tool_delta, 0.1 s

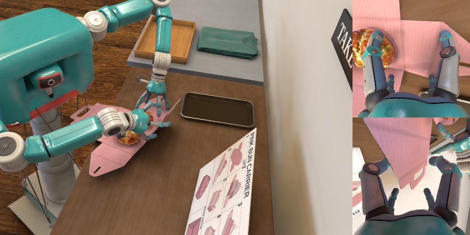R -10 799 886, 66 47 59, 8 -82 56, 92, tips 0 -53 123, 53 0 123, 0 53 123, -53 0 123. L -32 944 1135, -14 94 -33, -41 25 88, 126, tips 0 73 123, 73 0 123, 0 -73 123, -75 0 123. Base. Camera 975, 5 66 75, 100 -8 0

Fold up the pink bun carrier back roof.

R527514487502505488499t500501500i500500500m500500500r500500500 L498503508503502501500t500498501i499500500m500500500r503500502 B500500500
